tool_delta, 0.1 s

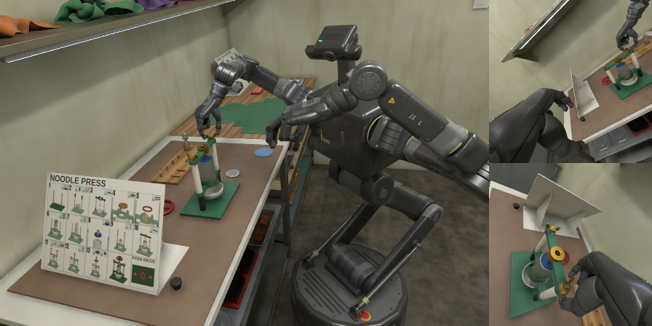R -175 487 1136, 0 100 1, -85 0 -53, 23, tips 15 20 124, 15 73 125, 7 44 74, -9 40 66, -21 39 59. L 73 351 702, -29 96 7, 93 30 -24, 66, tips 15 -6 124, 24 -87 125, 7 -88 125, -10 -41 66, -21 -39 60. Base. Camera 736, -5 48 88, 99 10 0

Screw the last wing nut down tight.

R499500495500500500498t499502499i500500500m500500500r500500500l501500499 L500500500500500500499t500500500i500500500m500500500r500500500l500500500 B500500500
